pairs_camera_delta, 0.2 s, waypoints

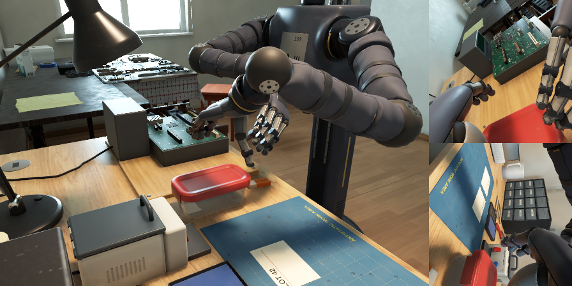R 95 0 785, -66 76 2, 23 22 -95, 96, tips 15 -12 123, 21 106 124, 4 106 125, -13 107 122, -28 104 102. L 23 14 700, -5 89 46, 61 39 -69, 96, tips 15 26 115, 21 -120 115, 4 -120 117, -13 -121 113, -28 -116 93. Camera 408, -1 -92 -38

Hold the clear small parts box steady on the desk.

R: position x=+17 y=+44 z=+3 rotation rx=+1.9 ry=-16.3 rz=+3.4 | L: position x=-23 y=+20 z=+19 rotation rx=+0.1 ry=+11.1 rz=-1.2 thumb thumb_x=+0 thumb_y=+0 thumb_z=+0 index index_x=+0 index_y=+1 index_z=+1 middle middle_x=+0 middle_y=+0 middle_z=+0 ring ring_x=+0 ring_y=+0 ring_z=+0 little little_x=+0 little_y=-2 little_z=-2
